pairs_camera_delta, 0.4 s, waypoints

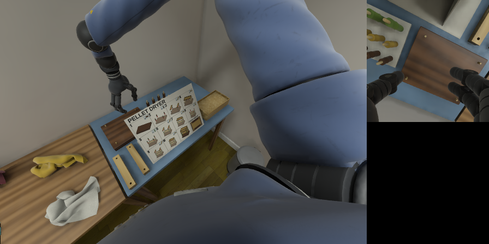R -322 -105 717, 0 61 79, -44 71 -55, 83, tips 0 -56 177, 15 50 178, -15 50 178. Base. Camera 1481, 0 -60 -80

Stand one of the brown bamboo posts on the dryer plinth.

position x=+40 y=-55 z=+71 rotation rx=+0.5 ry=-6.7 rz=-8.9 grip=-29 thumb thumb_x=+0 thumb_y=+17 thumb_z=+0 index index_x=+0 index_y=-13 index_z=+0 middle middle_x=+0 middle_y=-13 middle_z=+0 | base forward=+0 left=+0 turn_left=+0.0
